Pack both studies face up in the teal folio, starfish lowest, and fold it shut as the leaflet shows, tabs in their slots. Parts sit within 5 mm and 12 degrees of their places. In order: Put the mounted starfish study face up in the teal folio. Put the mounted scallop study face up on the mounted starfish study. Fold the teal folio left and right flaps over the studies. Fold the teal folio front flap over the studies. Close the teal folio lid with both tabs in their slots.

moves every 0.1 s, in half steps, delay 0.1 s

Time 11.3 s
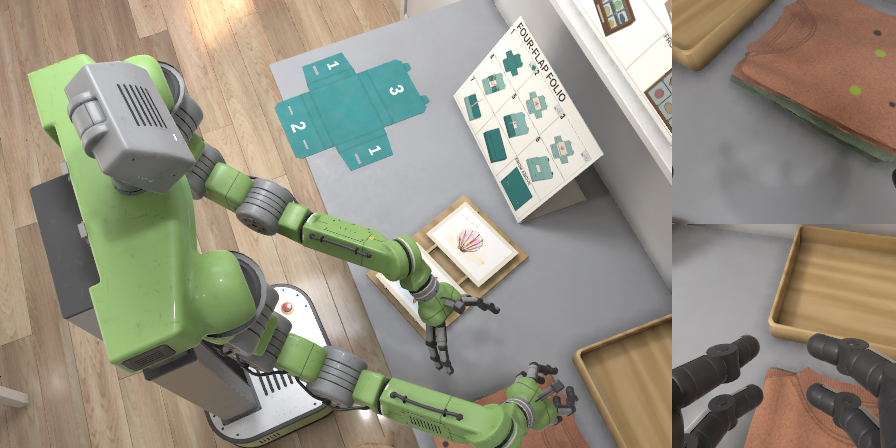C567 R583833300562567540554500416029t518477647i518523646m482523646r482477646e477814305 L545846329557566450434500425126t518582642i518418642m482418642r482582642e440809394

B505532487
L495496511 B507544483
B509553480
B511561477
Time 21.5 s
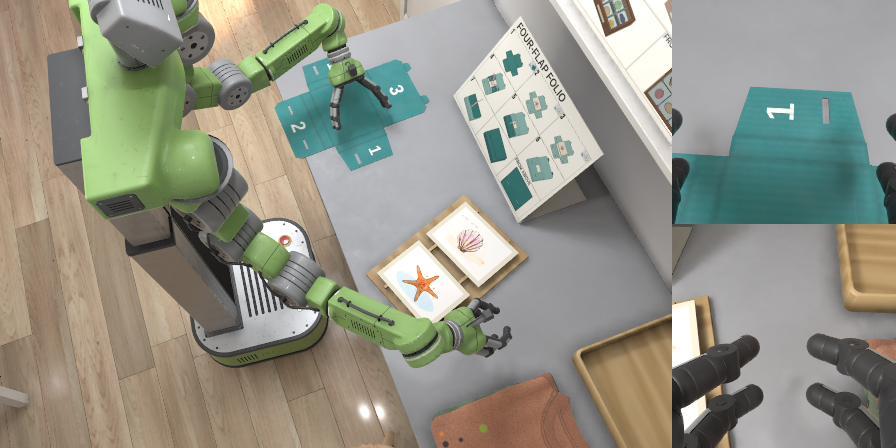C567 R560844335569567529539500408029t518477647i518523646m482523646r482477646e456825358 L492869491530565430408501461126t518573647i518427647m482427647r482573647e413825487

L462524562
L475538538
L488546518
L495546503
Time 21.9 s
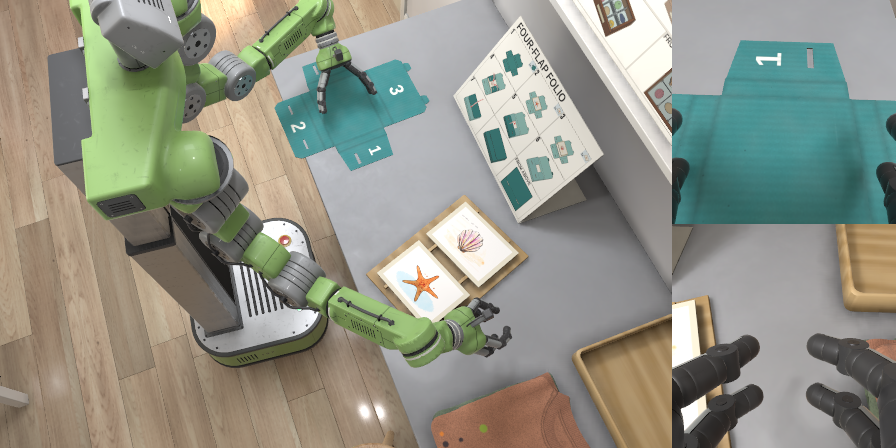C567 R560844335568567529539500408029t518477647i518523646m482523646r482477646e456826358 L484873504527565429407500464126t518573647i518427647m482427647r482573647e414825492

L497538499
L498526501502500499500
L498516501
L498508501
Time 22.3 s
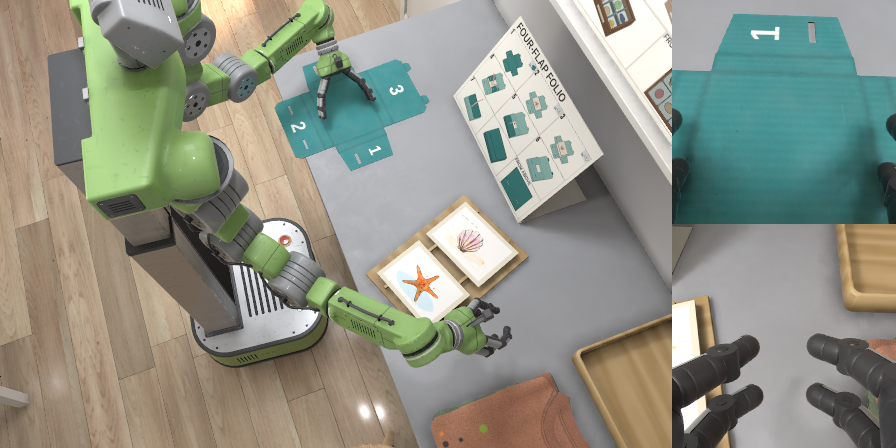C567 R560844335568567529539500408029t518477647i518523646m482523646r482477646e456826358 L483882504527565429406500465126t518573647i518427647m482427647r482573647e415828493

hold
hold
L497490499t500503499i500497499m500497499r500502499
L498478501t500509496i500491496m500491495r500509495
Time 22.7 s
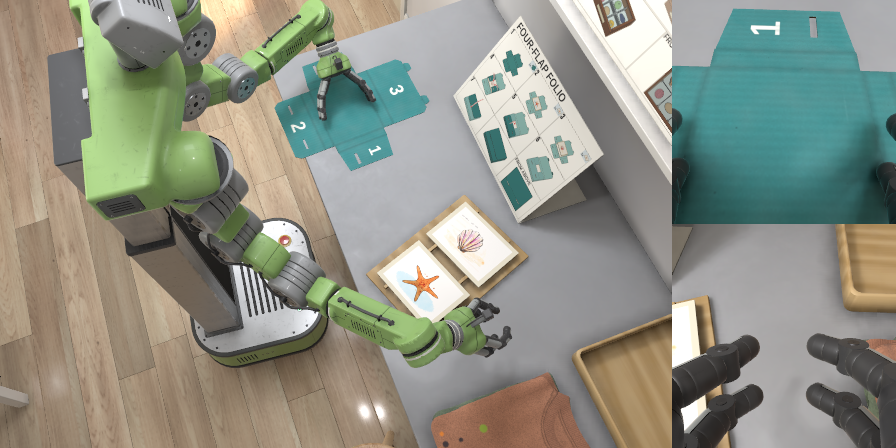C567 R560844335569567529539500408029t518477647i518523646m482523646r482477646e456826358 L484883504527565429406500465126t518573647i518427647m482427647r482574647e415829493

L500456500t500510494i500490494m500489494r500511494
L501442497i500492495m500492495r500508495
L506438487
L514446474m500499499r500501499
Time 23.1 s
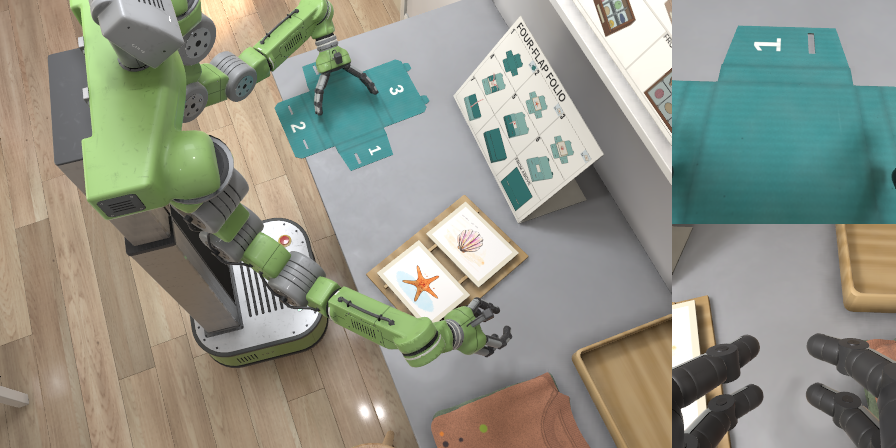C567 R560844335568567528539500408029t518477647i518523646m482523646r482477646e456826358 L484875504527566430407500464126t518583641i518418642m482417641r482583641e414825492

L528462452498498501500
L542476433498494501500
L550488416499494498500
L556494407499494498500
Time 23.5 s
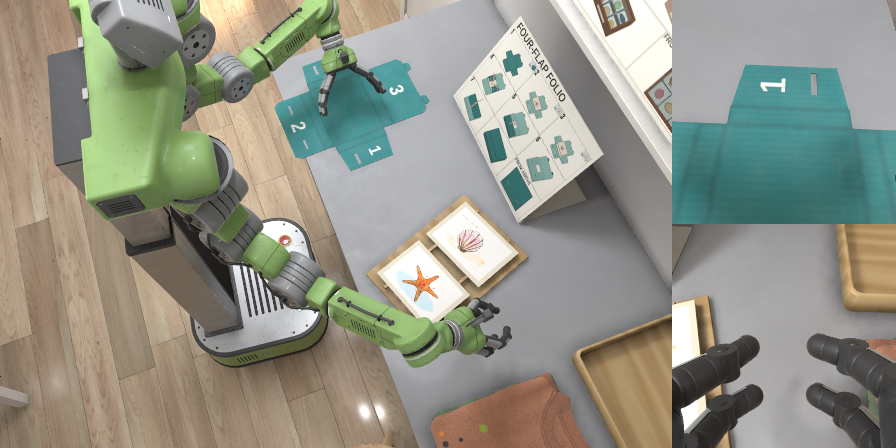C567 R560844335569567528539500408029t518477647i518523646m482523646r482477646e456826358 L489867495528566430407499463126t518584641i518416641m482416640r482584640e414823489

L558498403499492498500
L559498405499492498500
L559498405499492498500
L559498405499492498500
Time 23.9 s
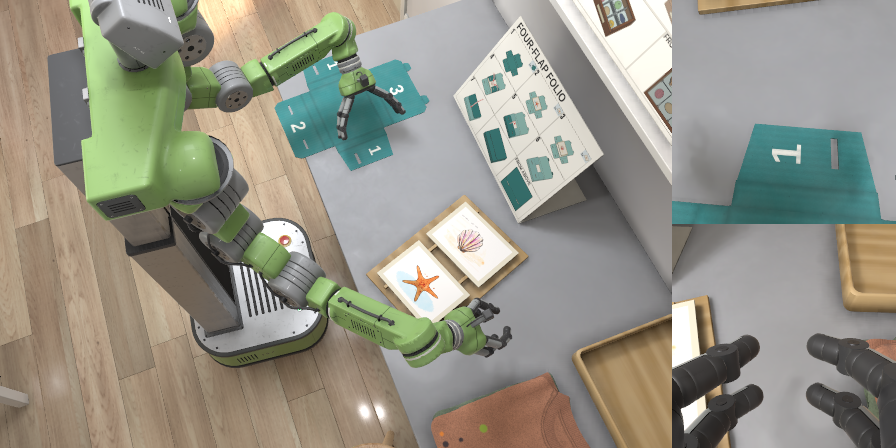C567 R560844335568567528539500408029t518477647i518523646m482523646r482477646e456826358 L502866476531566432409500459126t518584641i518416641m482416640r482584640e413826484

L558498403499492498500
L558496403499492498500
L553498402501492497500
L546498400501492497500
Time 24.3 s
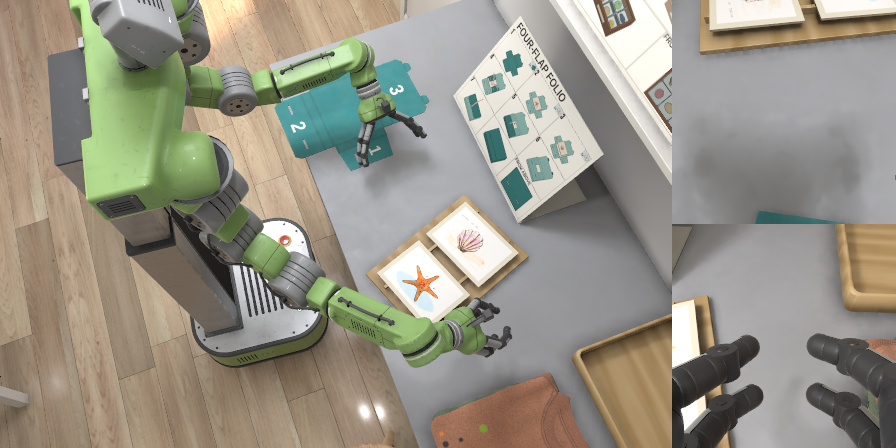C567 R560844335568567528539500408029t518477647i518523646m482523646r482477646e456826358 L514866456534566433411499454126t518584641i518416641m482416640r482584640e418827481

L535498397499492498500
L526496394499492498500
L515498389499492498500
L508498386499492498500
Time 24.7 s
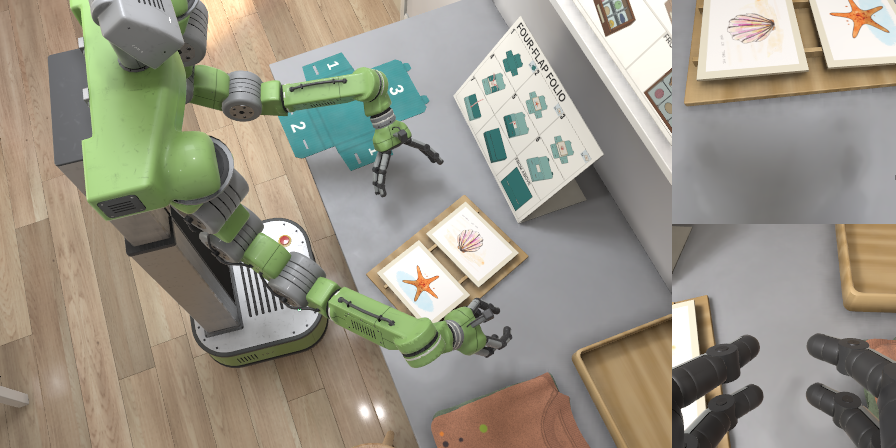C567 R560844335568567528539500408029t518477647i518523646m482523646r482477646e456826358 L523865434537566435413500450126t518584641i518416641m482416640r482584640e422827477

L507498387499492498500
L508496389499492498500
L507498387499492498500
L507498385499492498500
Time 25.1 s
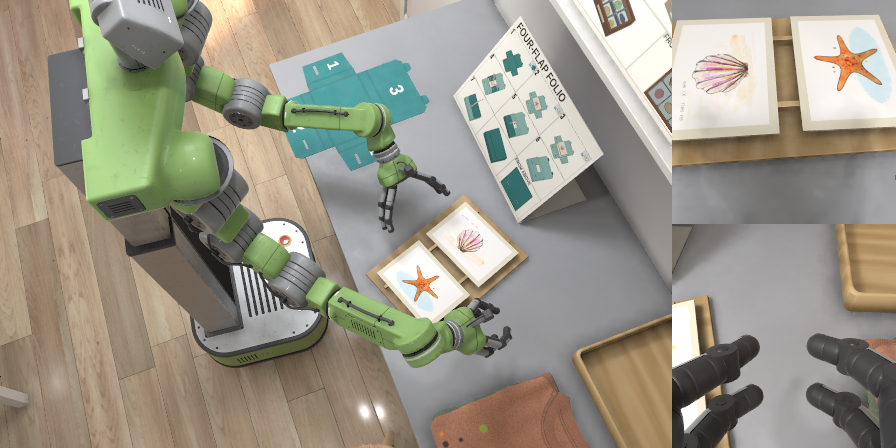C567 R560844335568567528539500408029t518477647i518523646m482523646r482477646e456826358 L525865411541566437416500445126t518584641i518416641m482416640r482584640e425827471

L507498385500492500500
L507498387500494500500
L506496393499494498500
L506496400501494497500
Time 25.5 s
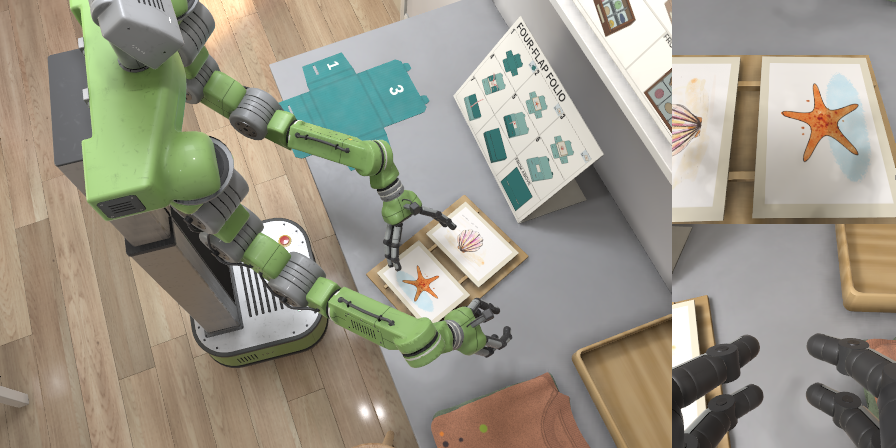C567 R560844335568567528539500408029t518477647i518523646m482523646r482477646e456826358 L527865387544566439419499441126t518584641i518416641m482416640r482584640e431824462

L503496426
L501498451500496500500
L500500478
hold
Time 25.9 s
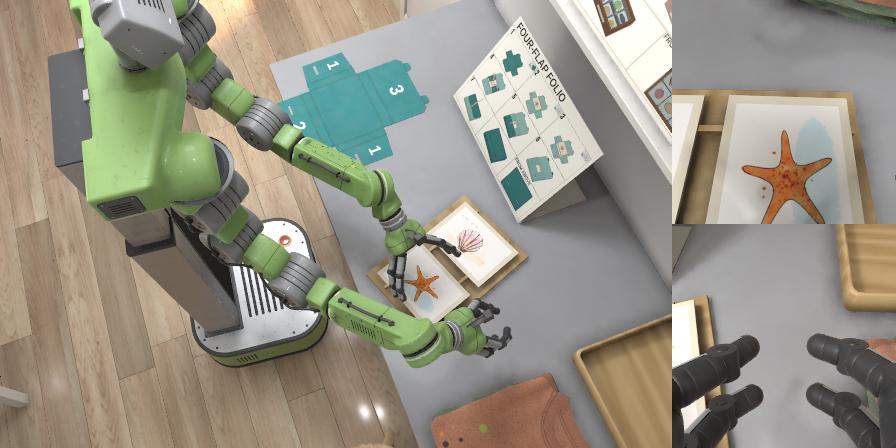C567 R560844335568567529539500408029t518477647i518523646m482523646r482477646e456826359 L528865371546566441421500439126t518584641i518416641m482416640r482584640e436821453

hold
hold
L497506502t500498502i500503502m500502502r500498502
L497514502i500505502m500503502r500496502
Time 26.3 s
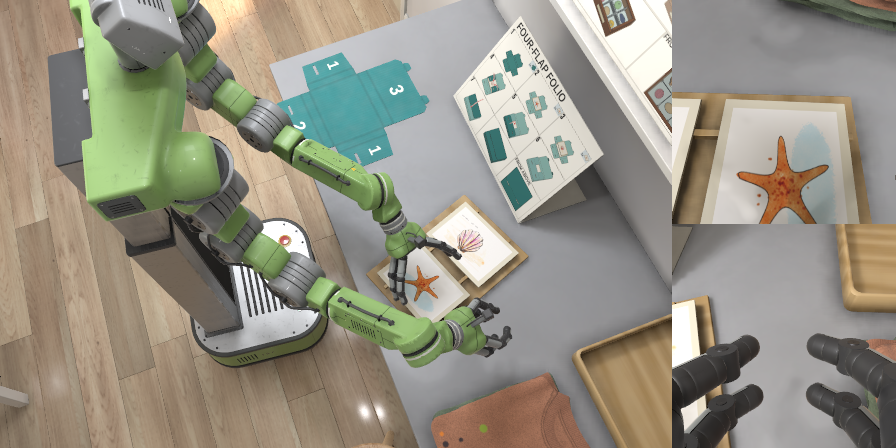C567 R560844335568567529539500408029t518477647i518523646m482523646r482477646e456826358 L529865370547566441421500438126t518584641i518416641m482416640r482584640e436821452

L498528504500502500500t500493503i500511504m500510504r500490504
L499538503t500499500i500500501m500501500r500499500
L499544503499502498500i500497499
L499540503499502498500m500496499r500504499
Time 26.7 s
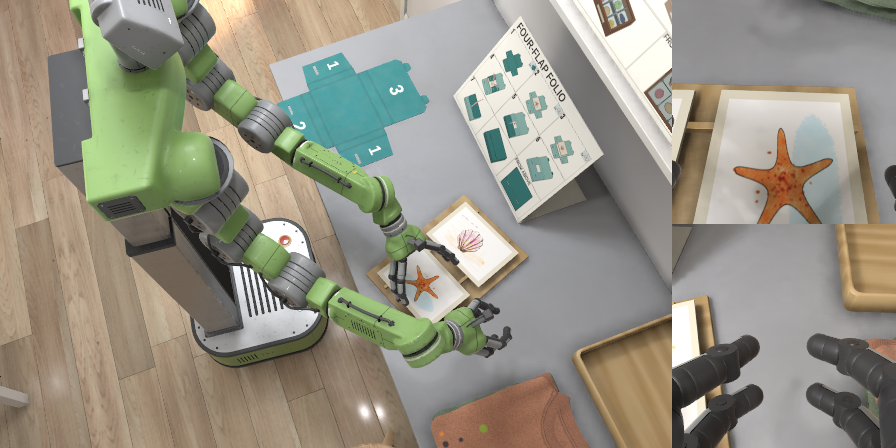C567 R560844335568567529539500408029t518477647i518523646m482523646r482477646e456826358 L528870370546566440421500439126t518579643i518423644m482422643r482578643e437822452

L498536504
L498528504
L497518502
L497510502
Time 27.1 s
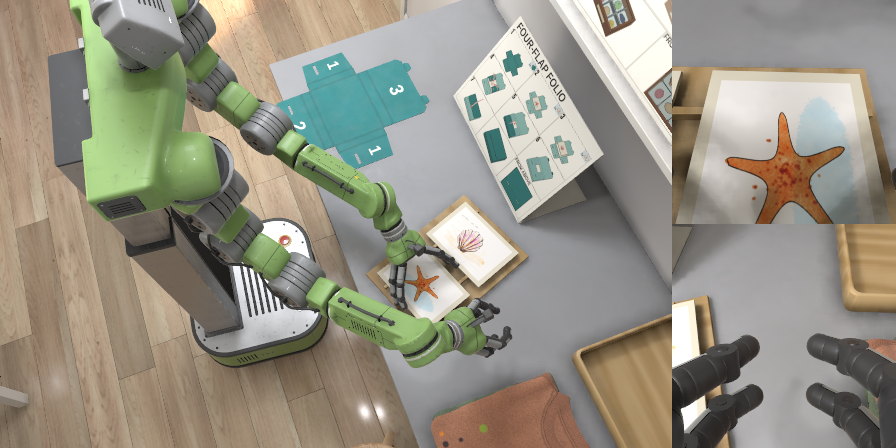C567 R560844335568567529539500408029t518477647i518523646m482523646r482477646e456826358 L529878371546566440420500440126t518581642i518419642m482418642r482582642e438824452

hold
L498500501
L498498501
hold
Lt500497502i500502501m500504502r500496502
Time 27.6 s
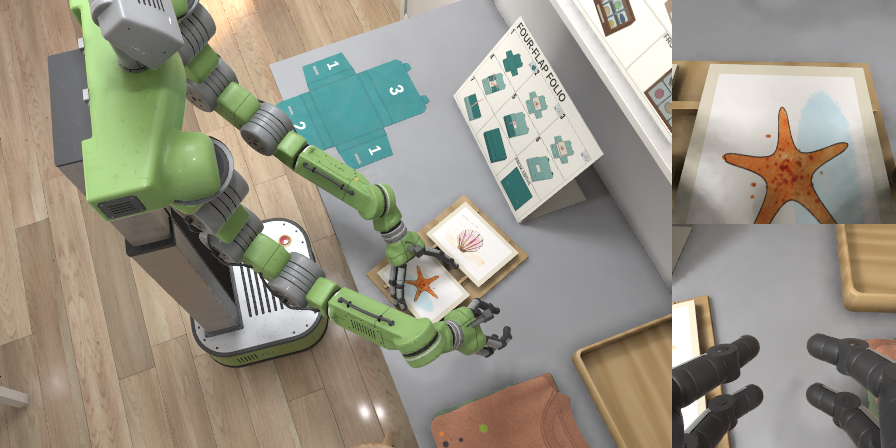C567 R560844335568567529539500408029t518477647i518523646m482523646r482477646e456826358 L529880371546566440420500440126t518581642i518419642m482418642r482582642e438824452

Lt500495503i500504502m500506503r500494503
Lm500506503r500494503
Lt500497502i500503502m500505503r500495503
Li500502502m500499500r500501500
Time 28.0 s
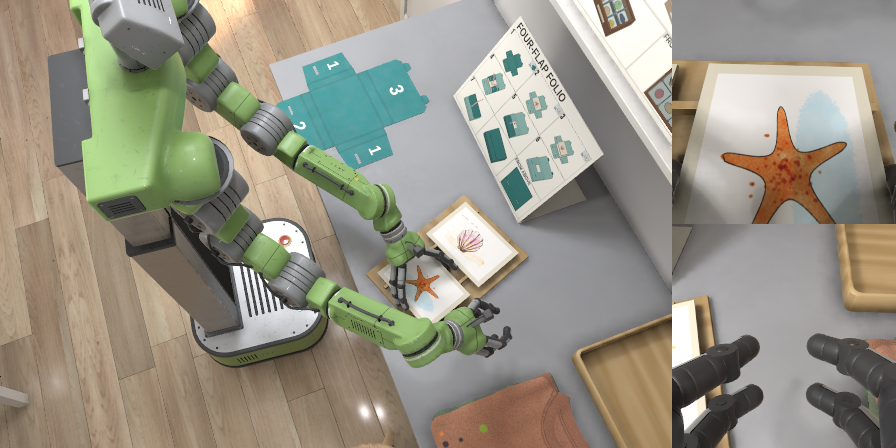C567 R560844335568567529539500408029t518477647i518523646m482523646r482477646e456826358 L529880371546565440420500440126t518577645i518422644m482423645r482577645e438824452

Lt500498502i500502502m500499500
Lt500497501i500504502
Lt500498500i500505501m500508503r500492503
Lt500493502i500512504m500517506r500483506
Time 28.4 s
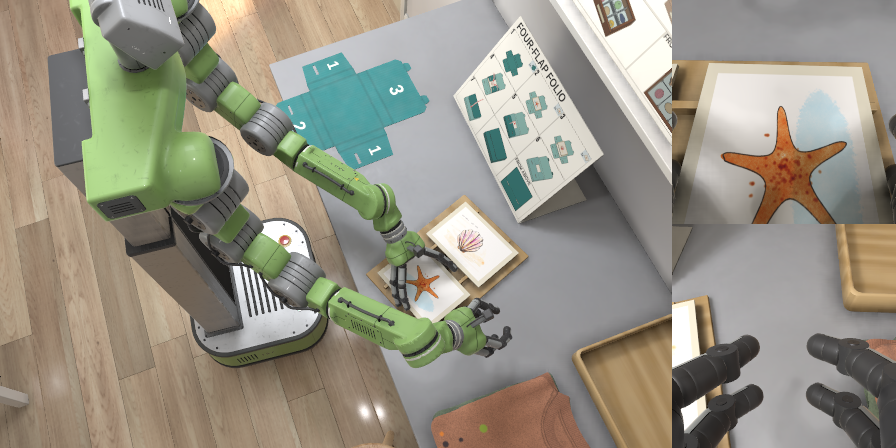C567 R560844335568567529539500408029t518477647i518523646m482523646r482477646e456826358 L529880371546566440420500440126t518574647i518425646m482422645r482578645e438824452

Lt500489503i500517505m500523506r500477507
Lt500490503i500516504m500523506r500477507
Lt500506498i500492497m500502500r500497501
Lt500509497i500486496m500502501
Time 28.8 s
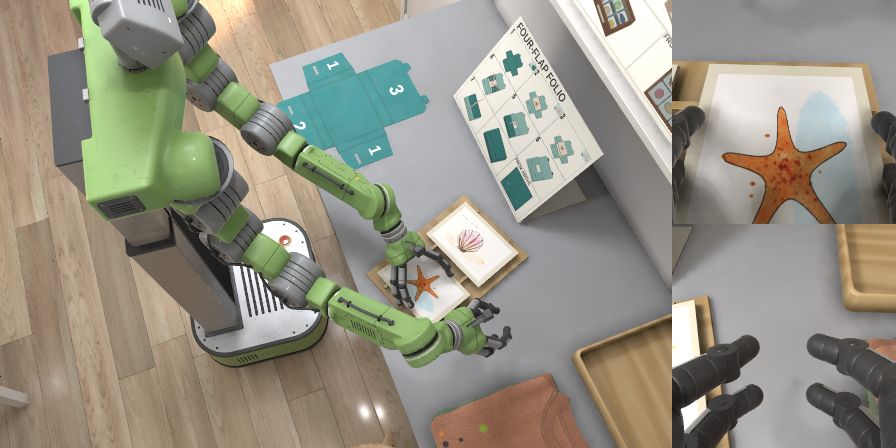C567 R560844335568567529539500408029t518477647i518523646m482523646r482477646e456826358 L529880371546565440420500440106t518563649i518442651m482425646r482576646e438824452

Lm500503501r500496501
Lm500505502r500495502
Lr500494502
Lm500506503r500493503
Lt500496501i500502500m500501501r500499501
Lt500497501i500503501m500503501r500497501
Lt500493502i500510503m500511503r500490503
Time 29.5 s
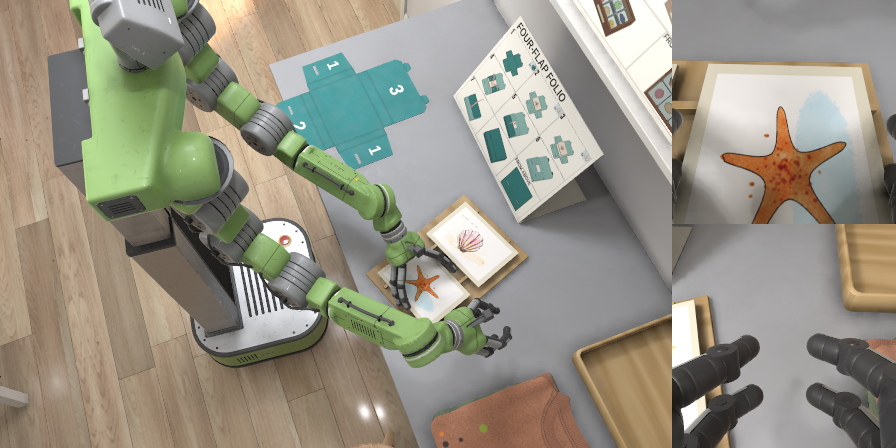C567 R560844335568567529539500408029t518477647i518523646m482523646r482477646e456826358 L529880371546566440420500440126t518572647i518428647m482423645r482577645e438824452

Lt500489503i500518505m500519506r500481506
Lt500486503i500521504m500524506r500476506
Li500516503
Lm500523506r500477506
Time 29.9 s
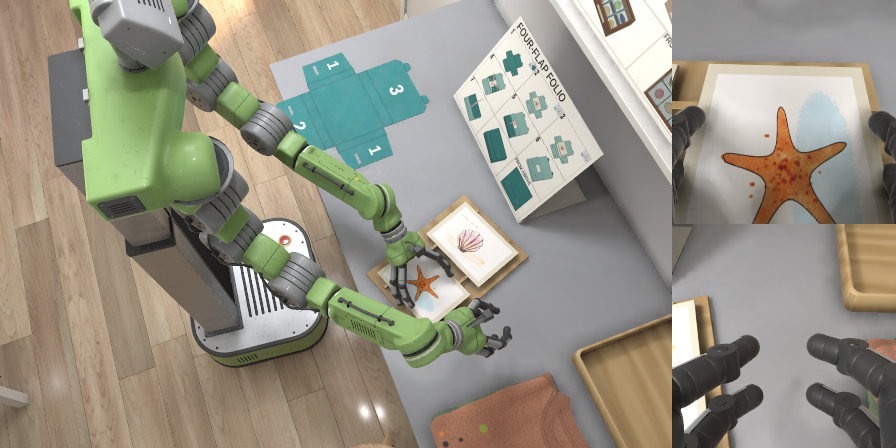C567 R560844335568567529539500408029t518477647i518523646m482523646r482477646e456826358 L529880371546566440420500440099t518560650i518444651m482425646r482575645e438824452

Lt500499500m500522506r500478506
Lt500502500i500498500m500519506r500481506
Lt500514496i500478494m500507501r500493501
Lm500508501r500492501
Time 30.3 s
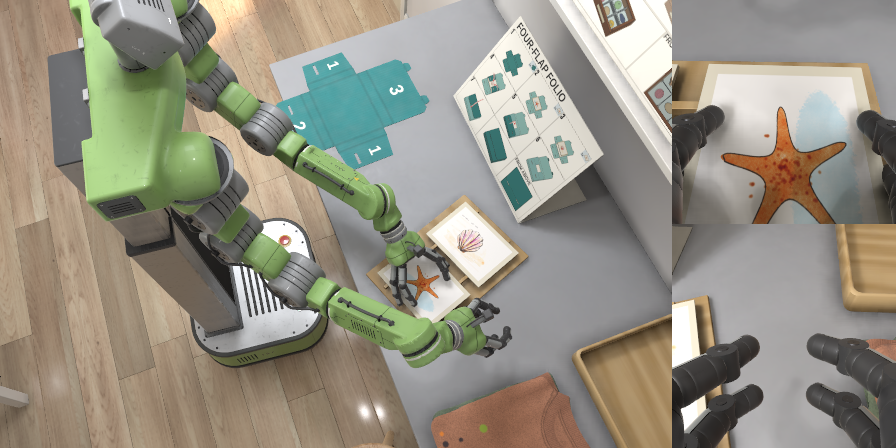C567 R560844335568567529539500408029t518477647i518523646m482523646r482477646e456826358 L529880371546566440420500440087t518555651i518452653m482425646r482575645e438824452

Lm500509501r500490502
Lm500511503r500489503
Li500498499m500512503r500488504
Lm500513504r500486504
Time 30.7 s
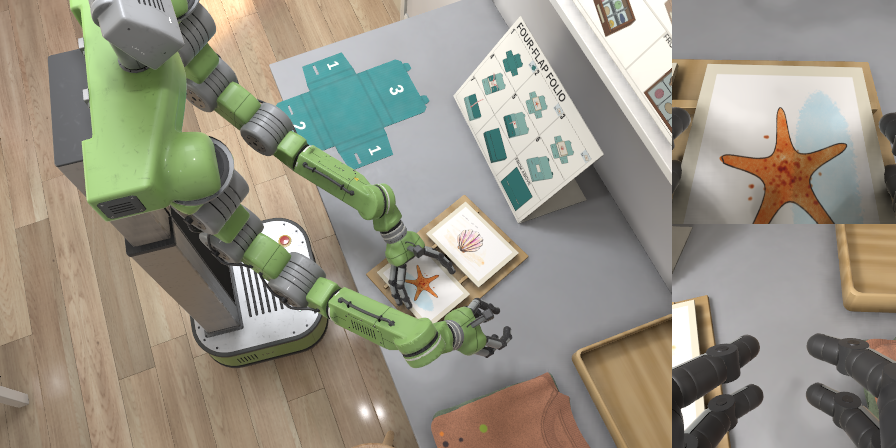C567 R560844335568567529539500408029t518477647i518523646m482523646r482477646e456826358 L529880371546566440420500440121t518569647i518432647m482425644r482575644e438824452

L498496501m500514504r500485504
L498488501m500515505r500484505
L498480501m500517505r500483505
L498468501m500518505r500482505
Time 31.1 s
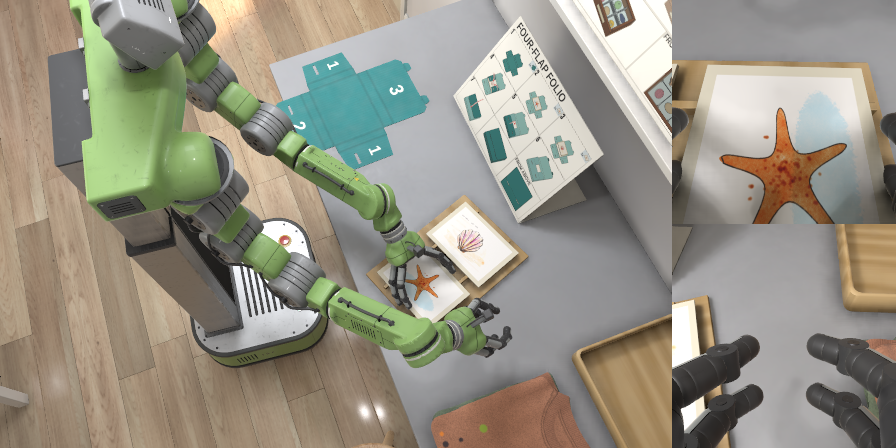C567 R560844335568567529539500408029t518477647i518523646m482523646r482477646e456826358 L529879371546566440420500440122t518569646i518431647m482425644r482575644e438824452

L497462502m500519505r500481505
L498462501m500520506r500480506
L497474502m500521506r500479506
L498484501m500523506r500478506
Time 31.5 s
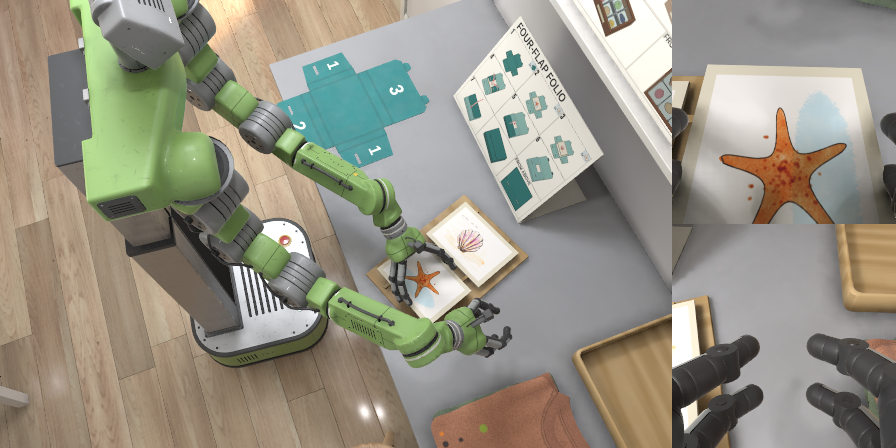C567 R560844335568567529539500408029t518477647i518523646m482523646r482477646e456826358 L529873371546565440420500439122t518569646i518431647m482425644r482574644e437823453

Lm500524506r500477506
Lm500525506r500475506
Lm500526507r500474506
L498498504m500527507r500473506
L496498515500502500500m500528507r500472506
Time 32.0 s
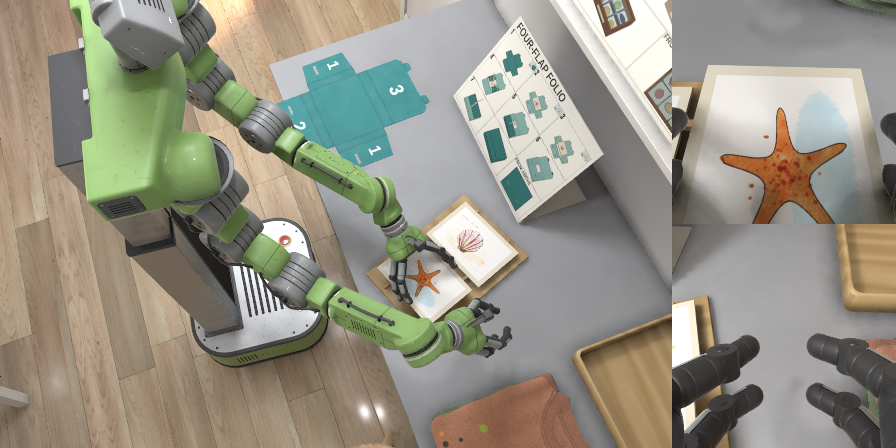C567 R560844335568567529539500408029t518477647i518523646m482523646r482477646e456826358 L529871371546566440420500440122t518569646i518431647m482426644r482574645e437822453

L495498532m500529506r500471506
L493498562500504500500m500530506r500470506
L490498586500504500500m500531506r500469506
L489498603500506500500m500532506r500468506
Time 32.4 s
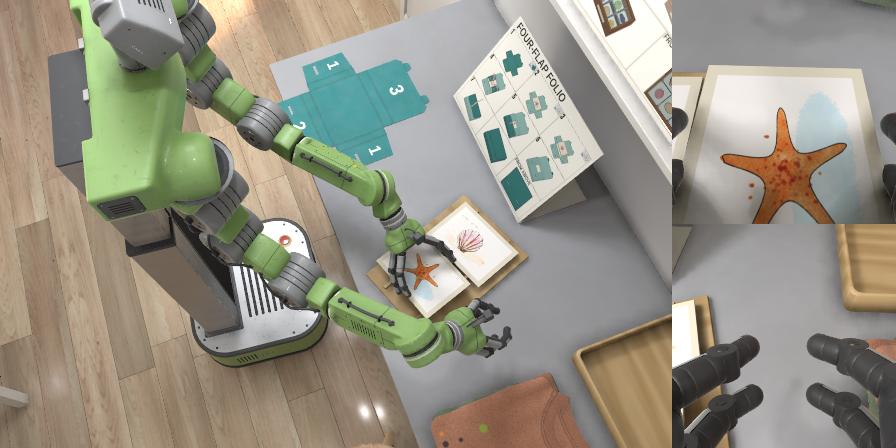C567 R560844335568567529539500408029t518477647i518523646m482523646r482477646e456826358 L528871377545566439419500441122t518569646i518431647m482426645r482574645e435824457

L489498610500506500500m500533506r500467507
L489498613500506500500m500534506r500465507
L491500612500506500500m500535506r500464507
L491500612500508500500m500536506r500463506
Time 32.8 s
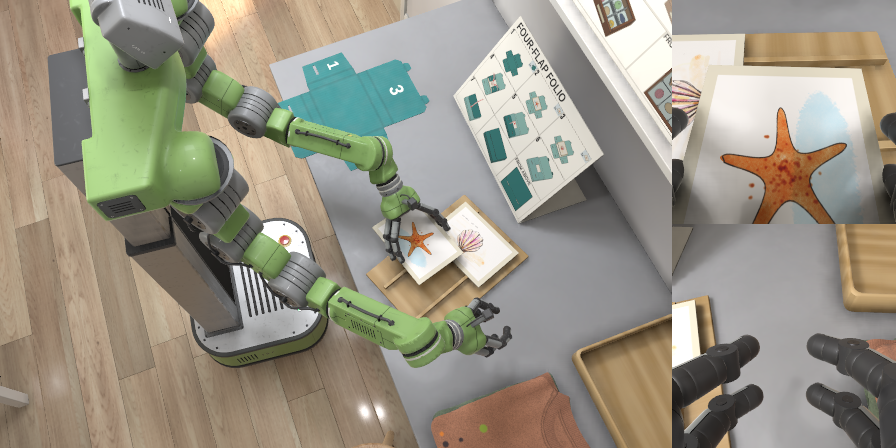C567 R560844335568567529539500408029t518477647i518523646m482523646r482477646e456826358 L526871399543565437417500444122t518569647i518431647m482426645r482574645e428827467

L491498612500508500500m500537506r500462506
L489498613500506500500m500538506r500461506
L489498613500506500500m500539506r500460506
L486500613501506502500m500540506r500459506
